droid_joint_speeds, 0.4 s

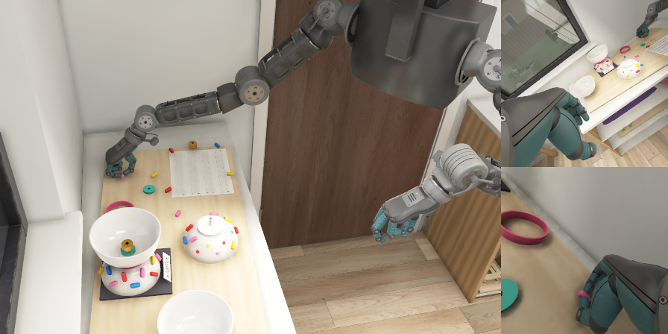R joints 32 26 33 38 16 -44 -24, 571 -659 11, 0 0 -100, 91 -41 0, 1, tips 17 34 106, 18 57 108, 7 44 71, -10 41 63. L joints 32 51 -22 115 66 -79 -2, 518 242 313, 0 0 -100, -77 64 0, 40, tips 15 -19 125, 23 -74 125, 6 -74 125, -10 -40 66. Torso joints 458. Base. Camera 1408 492 1183, -62 -46 -63, -62 78 4

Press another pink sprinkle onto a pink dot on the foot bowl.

[0.00, 0.00, 0.00, 0.00, 0.00, 0.00, 0.00, 1.00, -0.001, 0.000, 0.003, 0.000, 0.002, 0.001, 0.000, -0.001, -0.007, 0.000, 0.000, -0.006, 0.00, 0.00, 0.00, 0.00, 0.00, 0.00, 0.00, 0.59, 0.000, 0.000, 0.000, 0.000, 0.000, 0.000, 0.000, 0.000, 0.000, 0.000, 0.000, 0.000, 0.000, 0.000, 0.000, 0.000]
